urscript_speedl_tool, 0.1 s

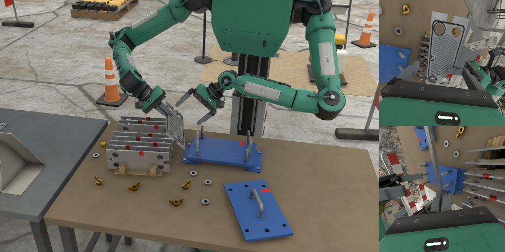R -73 790 1348, 70 72 1, -72 70 -4, 5. L 9 761 1312, -70 71 -1, -71 -71 -1, 110. Base. Camera 1879, 1 53 85, 100 -1 0

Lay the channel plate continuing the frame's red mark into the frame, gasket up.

speedl(in_tool([0.005, -0.005, 0.004, 0.03, 0.00, 0.02]), a=5) # right
rq_move(254) # right
speedl(in_tool([0.003, -0.001, 0.024, 0.00, 0.00, 0.00]), a=5) # left
rq_move(0) # left
set_base([0.000, 0.000, 0.00])
